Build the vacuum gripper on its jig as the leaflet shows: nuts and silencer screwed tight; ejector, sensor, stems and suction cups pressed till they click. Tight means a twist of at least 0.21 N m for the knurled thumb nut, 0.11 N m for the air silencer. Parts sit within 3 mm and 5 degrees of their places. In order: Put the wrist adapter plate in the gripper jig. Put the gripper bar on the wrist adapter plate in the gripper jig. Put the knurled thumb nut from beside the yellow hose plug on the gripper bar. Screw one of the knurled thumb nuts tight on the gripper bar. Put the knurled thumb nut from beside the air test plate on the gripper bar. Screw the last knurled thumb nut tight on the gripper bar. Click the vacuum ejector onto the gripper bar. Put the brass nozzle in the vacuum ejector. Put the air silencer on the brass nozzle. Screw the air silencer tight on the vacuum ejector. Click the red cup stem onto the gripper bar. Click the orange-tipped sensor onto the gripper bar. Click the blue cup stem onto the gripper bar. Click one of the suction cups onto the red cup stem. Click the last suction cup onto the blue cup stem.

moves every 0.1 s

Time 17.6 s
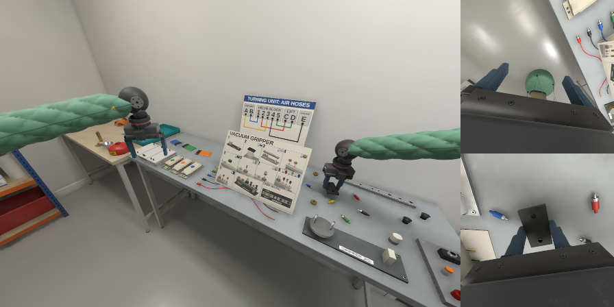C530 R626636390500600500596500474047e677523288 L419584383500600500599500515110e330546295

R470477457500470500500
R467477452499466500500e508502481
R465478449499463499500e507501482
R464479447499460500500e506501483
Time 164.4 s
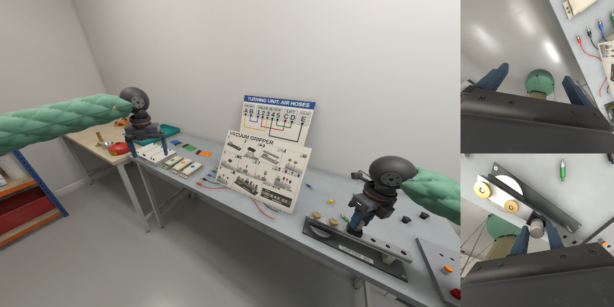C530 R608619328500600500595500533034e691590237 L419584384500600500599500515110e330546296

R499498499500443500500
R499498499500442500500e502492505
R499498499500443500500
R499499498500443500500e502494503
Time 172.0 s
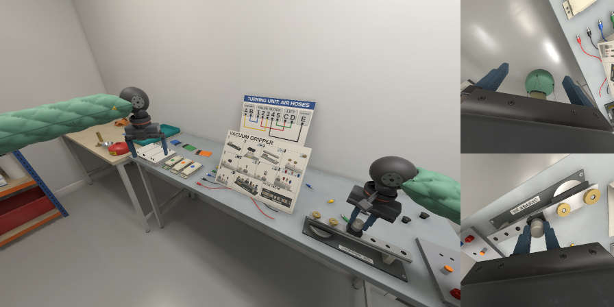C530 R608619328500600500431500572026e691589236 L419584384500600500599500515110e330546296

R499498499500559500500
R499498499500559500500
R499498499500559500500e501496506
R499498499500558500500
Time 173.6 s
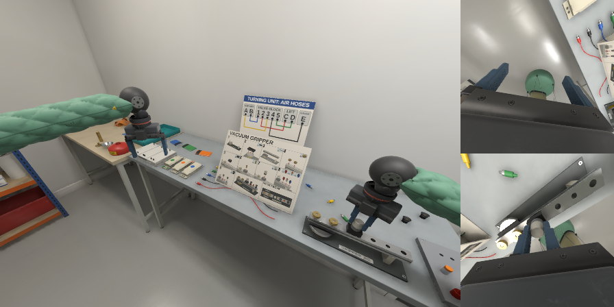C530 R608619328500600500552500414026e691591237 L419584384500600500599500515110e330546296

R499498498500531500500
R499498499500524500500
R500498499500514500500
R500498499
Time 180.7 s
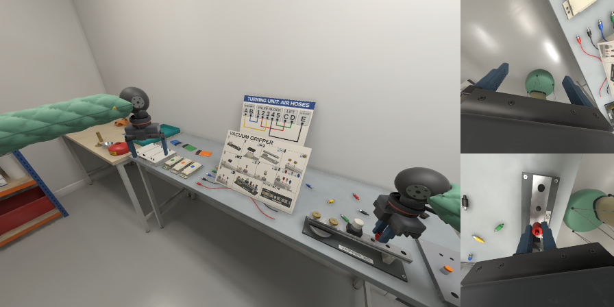C530 R620623320501600500478500402018e687601218 L419584384500600500599500515110e330546296

R496501502
hold
R499499499
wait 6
R499499499
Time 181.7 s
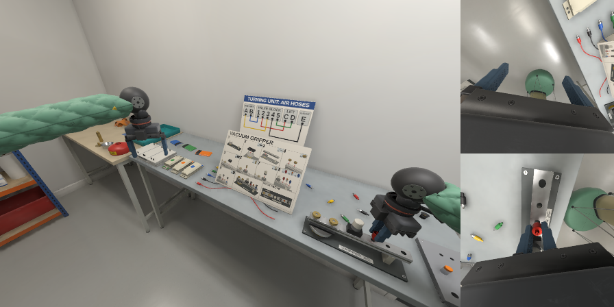C530 R619624321500600500478500402018e687600219 L419584384500600500599500515110e330546296

R499501499
R500503499
R500504499
R499504499
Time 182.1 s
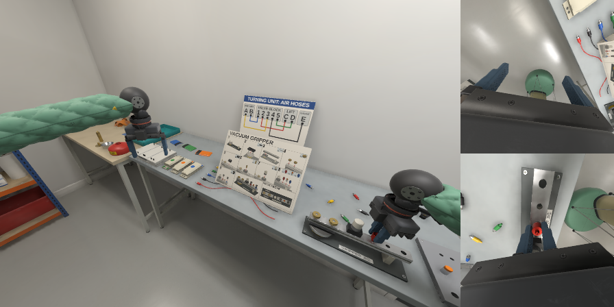C530 R619626321500600500478499402018e687601219 L419584384500600500599500515110e330546296

R499504499
R499504499
R499502499
hold
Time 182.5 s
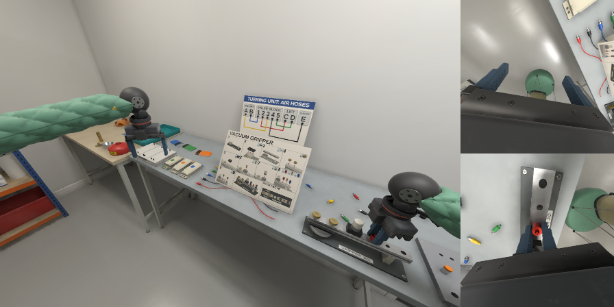C530 R619627321500600500478499402018e687601219 L419584384500600500599500515110e330546296

R499499499
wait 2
R499501499
R499504499
R499506499
R499508499
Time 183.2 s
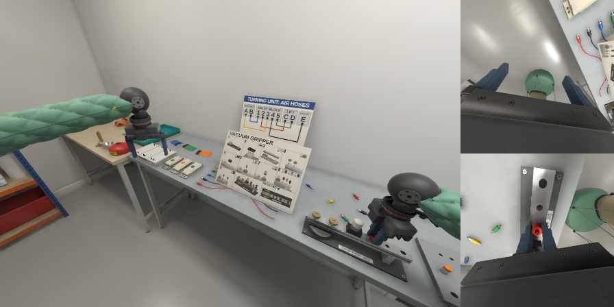C530 R619628321500600500478500402018e687601219 L419584384500600500599500515110e330547297

hold
hold
R499504499
R499500499
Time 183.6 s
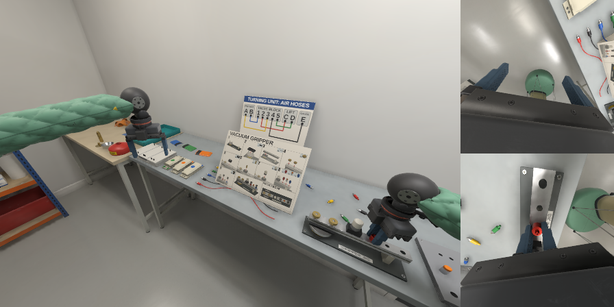C530 R619628321500600500478500403018e687601219 L419584385500600500599500515110e331547297

R499497499
R499496499
R499495499
hold
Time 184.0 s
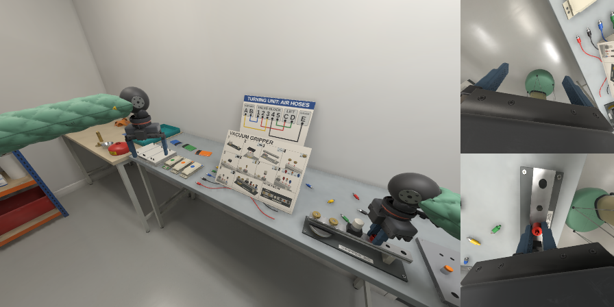C530 R619628320500600500478500403018e687601218 L419584384500600500599500515110e330546296

hold
hold
R499496499500500500514
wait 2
R499497499
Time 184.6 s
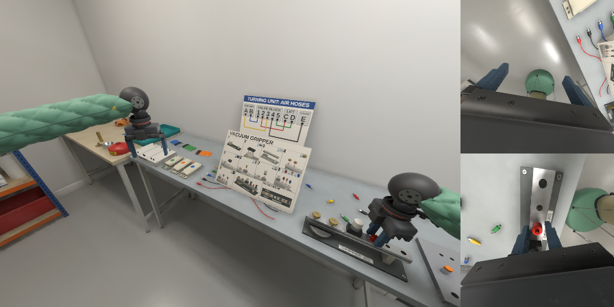C530 R619628320500600500478500403030e687601218 L419584384500600500599500515110e330546296

hold
hold
hold
hold
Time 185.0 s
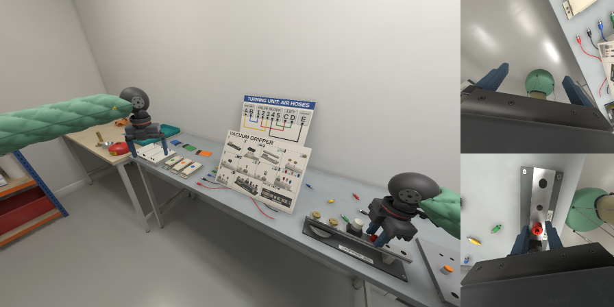C530 R619628321500600500478500403032e687601218 L419584384500600500599500515110e330546296

hold
R499491499
R500484499
R501480498e503493509
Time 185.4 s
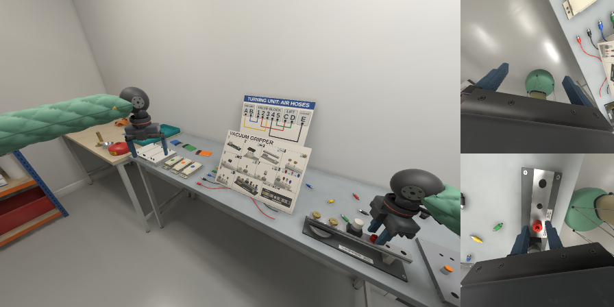C530 R619624321500600500478500403032e687601219 L419584384500600500599500515110e330546296

R505481496e502495504
R515485493e498504494
R526491489e494511481
R536497485e490515471
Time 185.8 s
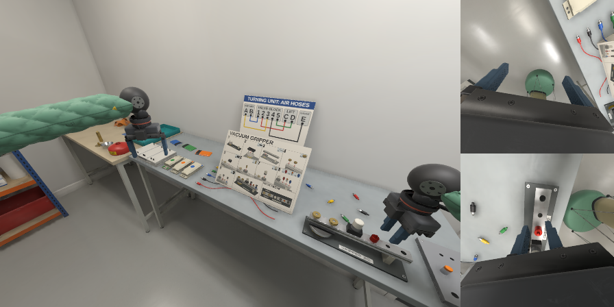C530 R627619317500600500478500403032e686604214 L419584384500600500599500515110e330546296

R543502482e488516464
R549506480e485517462
R553510479e484515461
R552513480e484512464
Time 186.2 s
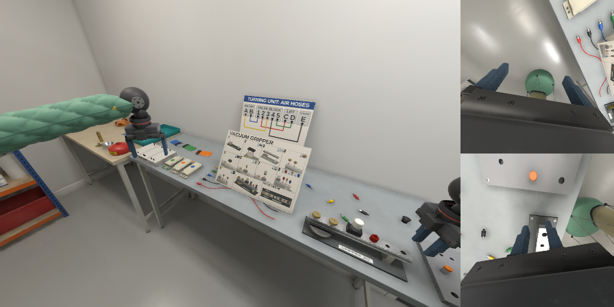C530 R645622311499600500478500403032e678612198 L419584384500600500599500515110e330546297

R547515481e486508469
R538514484e489505476
R528513488e493501484
R519509493
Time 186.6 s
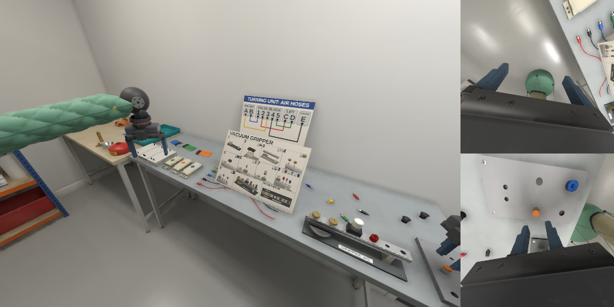C530 R662629304499600500478499403032e673615186 L419584384500600500599500515110e330547297

R513506494
R507503496
R503501497
R501500499
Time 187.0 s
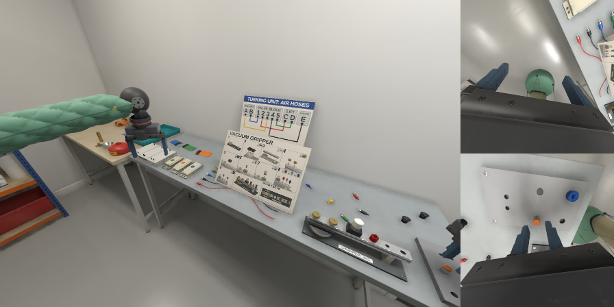C530 R665631303500600500478500403032e671615184 L419584384500600500599500515110e330547297

hold
hold
hold
R499504499
R499510499
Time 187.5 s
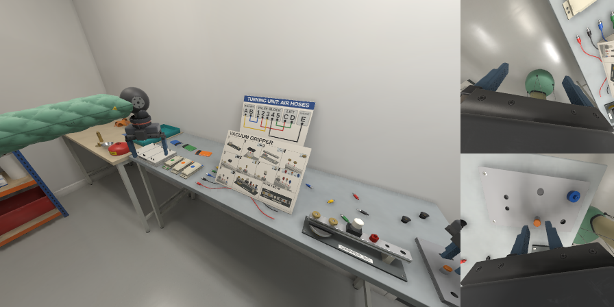C530 R665632303500600500478500403032e671616183 L419584384500600500599500515110e330546297

R500516499
R500519499
R499516499
R499510499
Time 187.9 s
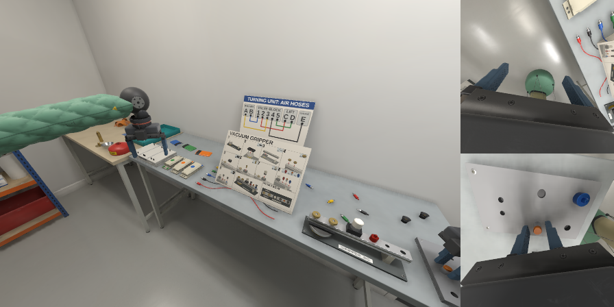C530 R665640303500600499478499403032e670617182 L419584384500600500599500515110e330546297

hold
R499500499
R499498499501500500468
hold
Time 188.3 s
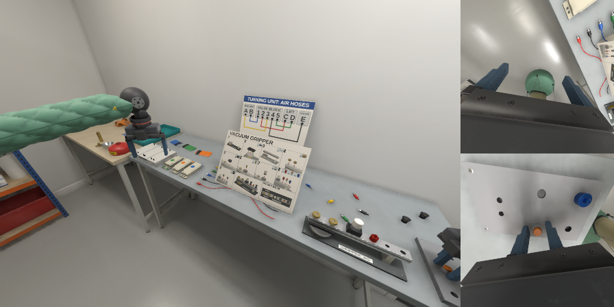C530 R666640303500600500478500403022e669618181 L419584384500600500599500515110e330546297

hold
hold
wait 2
R499491499
R498483499
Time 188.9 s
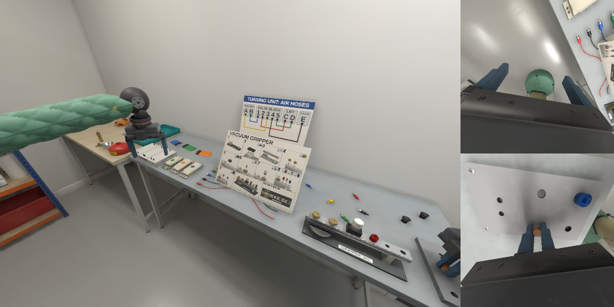C530 R665639303500600500478500403014e669618181 L419584384500600500599500515110e330546297

R494474501500501500500e509492512
R487470503
R475469507500503500500
R464472510500505500500
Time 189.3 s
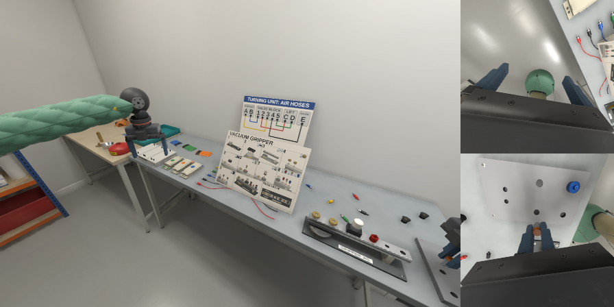C530 R660629305500600500475500403014e672616187 L419584384500600500599500515110e330547297

R455474512500506500500e518490534
R451478514500507500500
R450486514500507500500
R453494513500506500500
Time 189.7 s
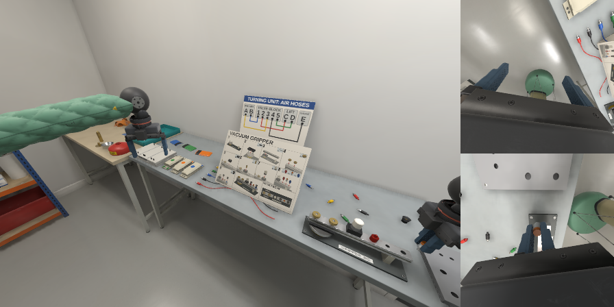C530 R641620311501600500466501406014e679612200 L419584384500600500599500515110e330546297

R463501510500504501500
R472504507500503501500
R481504504500503501500
R486502503
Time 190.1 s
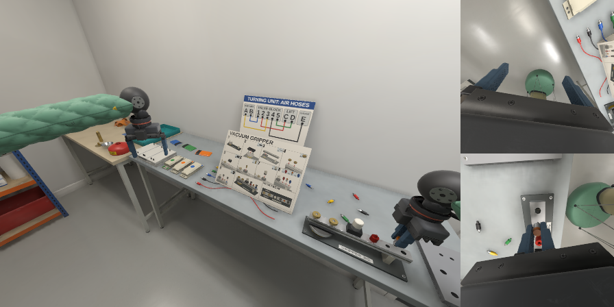C530 R629622315500600500461500408014e683609209 L419584384500600500599500515110e330546296

R491502502
R495502500
R498501499
hold
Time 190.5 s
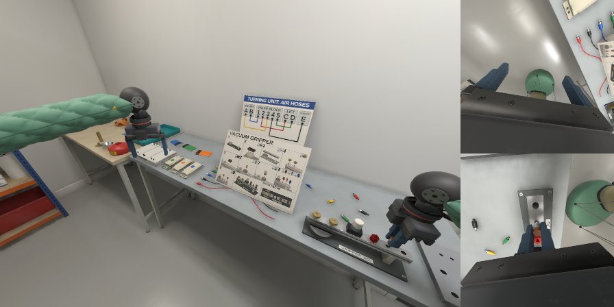C530 R627623315500600500461500408014e683609210 L419584384500600500599500515110e330546296

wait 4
R499499499
hold
R499501499e503494503
R499502499
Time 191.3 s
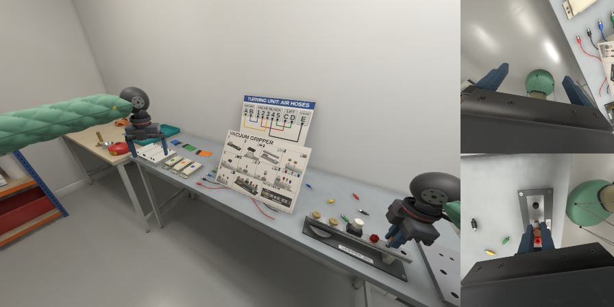C530 R627624315500600500461500408014e683608210 L419584384500600500599500515110e330546296

R500504499
R500504499
R500504499
R499504499
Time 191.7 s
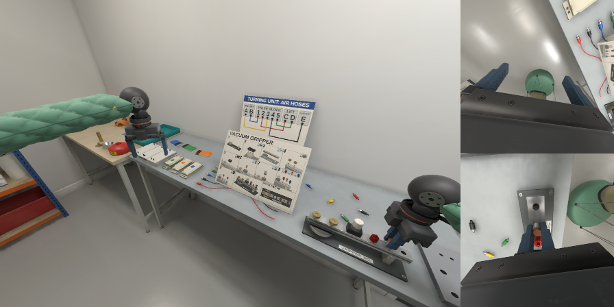C530 R627626316500600500461500408014e683608209 L419584384500600500599500515110e330546296

R499503499
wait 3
R499501499
R499504499
R499506499
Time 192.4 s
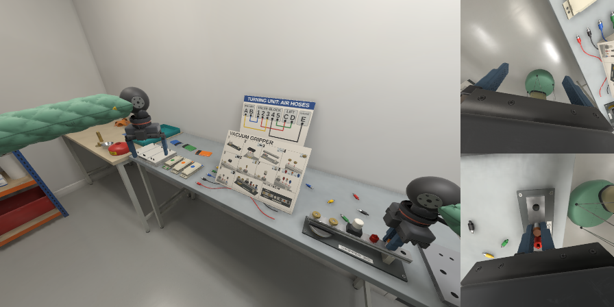C530 R627627316500600500461500408014e683609209 L419584384500600500599500515110e330546297

R499508499
R499508499
hold
R499504499
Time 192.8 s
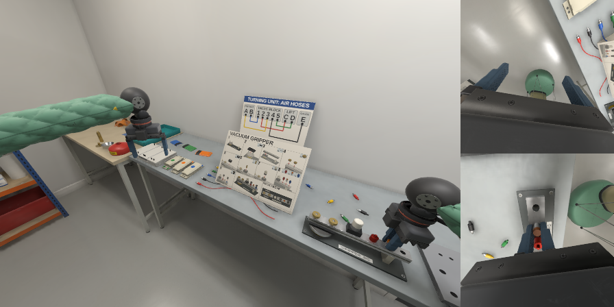C530 R627628316500600500461500408015e683609209 L419584385500600500599500515110e331547297

R499500499
R499497499
R499495499
hold
